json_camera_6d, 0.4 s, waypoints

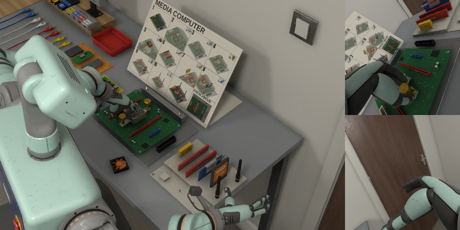R 183 197 1270, 34 -39 86, 94 16 -30, 81, tips 13 -10 103, 18 89 104, 3 90 105. L -167 6 1717, -2 70 71, -94 22 -24, 26, tips 13 -20 104, 18 -58 105, 3 -59 105. Base. Camera 1306, 1 -69 -72
{"right": {"position": [0.183, 0.197, 1.270], "rotation": [0.021, -0.908, -0.419, 0.940, 0.161, -0.301], "gripper": 0.081, "thumb": [0.013, -0.010, 0.103], "index": [0.018, 0.089, 0.104], "middle": [0.003, 0.090, 0.105]}, "left": {"position": [-0.167, 0.006, 1.717], "rotation": [0.330, 0.677, -0.658, -0.944, 0.224, -0.242], "gripper": 0.026, "thumb": [0.013, -0.020, 0.104], "index": [0.018, -0.058, 0.105], "middle": [0.003, -0.059, 0.105]}, "base": [0.000, 0.000, 0.000]}

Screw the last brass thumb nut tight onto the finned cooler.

{"right": {"position": [0.183, 0.197, 1.270], "rotation": [0.022, -0.908, -0.419, 0.940, 0.162, -0.301], "gripper": 0.081, "thumb": [0.013, -0.010, 0.103], "index": [0.018, 0.089, 0.104], "middle": [0.003, 0.090, 0.105]}, "left": {"position": [-0.167, 0.003, 1.720], "rotation": [0.942, 0.252, -0.221, -0.335, 0.675, -0.658], "gripper": 0.024, "thumb": [0.013, -0.022, 0.104], "index": [0.018, -0.058, 0.105], "middle": [0.003, -0.057, 0.105]}, "base": [0.000, 0.000, 0.000]}
